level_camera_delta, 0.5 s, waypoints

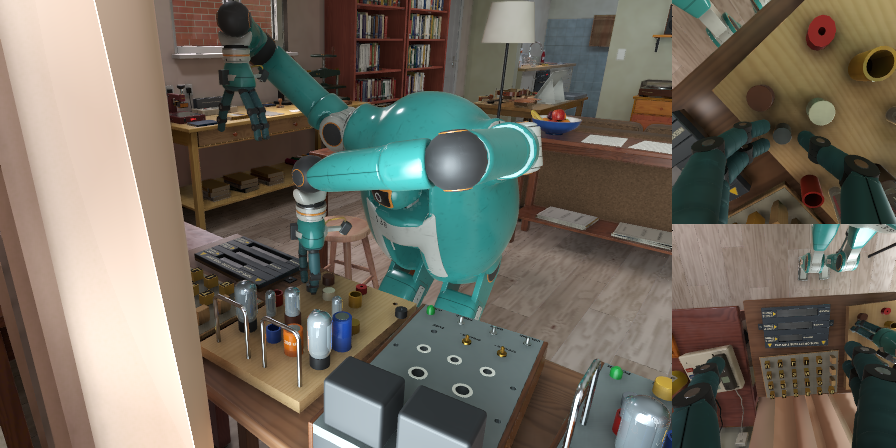R -218 198 1118, 0 100 0, 75 0 -66, 126, tips 0 -75 146, 12 74 147, -12 74 147. L -48 476 901, -1 100 4, 20 4 -98, 30, tips 0 24 145, 12 -23 146, -12 -23 147. Base. Camera 520, 0 36 93, 100 -1 0

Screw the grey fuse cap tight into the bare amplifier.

R500500500 L500506500500500500490t500495500i500505500m500505500
